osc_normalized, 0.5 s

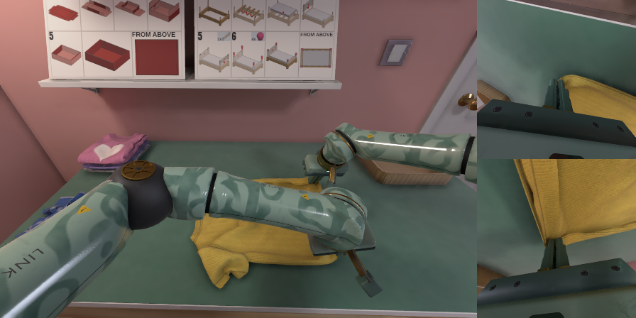R 678 -244 46, 39 4 -92, -2 100 4, 3. L 441 -236 43, 25 -40 -88, 9 91 -40, 3. Base. Head 0 36. Camera 193 -1 478, 81 0 -58, 0 -100 0

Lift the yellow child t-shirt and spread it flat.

[-0.001, -0.053, -0.063, -0.007, 0.023, -0.003, 0.97, -0.001, -0.050, -0.068, 0.006, 0.008, -0.002, 0.97, 0.000, 0.000, 0.000, 0.000, 0.000]
